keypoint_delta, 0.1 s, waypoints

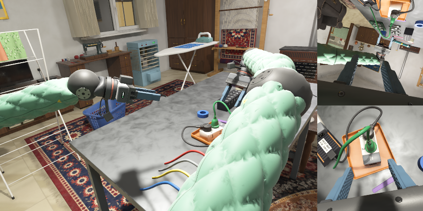R 279 365 802, -51 80 -31, -52 -1 85, 68. L -36 226 597, 90 33 27, -31 8 95, 45. Camera 498, -4 40 91, 100 9 0

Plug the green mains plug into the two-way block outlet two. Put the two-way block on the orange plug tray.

R501497501501500501501501500 L500502500500496500500496500
